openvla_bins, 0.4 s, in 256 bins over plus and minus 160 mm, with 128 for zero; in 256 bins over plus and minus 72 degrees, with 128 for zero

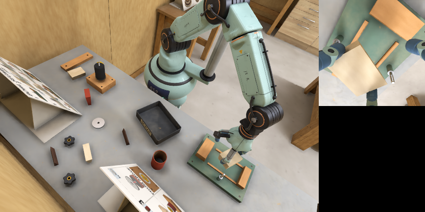R 270 182 728, -15 62 77, 53 -61 59, 90, tips 0 -49 146, 51 29 147, -44 26 147. Base. Camera 1609, 16 -61 -77

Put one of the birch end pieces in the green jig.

154 149 133 134 105 100 134 128 128 128 128 128 128 128 128 128 128 128 128
